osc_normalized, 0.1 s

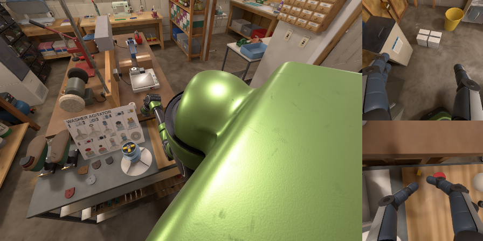R 560 -623 135, 14 -41 -90, -70 -69 20, 45, tips 0 -17 145, 12 16 147, -12 74 147. L 224 658 120, 24 63 -74, 83 -52 -18, 126, tips 0 75 145, 12 -74 147, -12 -74 147. Base. Head -66 50. Camera 64 -71 908, 26 -59 -77, -91 -41 0

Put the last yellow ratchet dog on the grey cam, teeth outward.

[0.024, -0.030, -0.063, -0.003, -0.012, 0.016, 0.29, 0.000, 0.000, 0.000, 0.000, 0.000, 0.000, 0.000, 0.000, 0.000, 0.000, 0.000, 0.000, 0.000, 0.000, 0.000, -1.00, 0.000, 0.000, 0.000, 0.000, 0.000, 0.000, 0.000, 0.000, 0.000, 0.000, 0.000, 0.000, 0.000, 0.000]
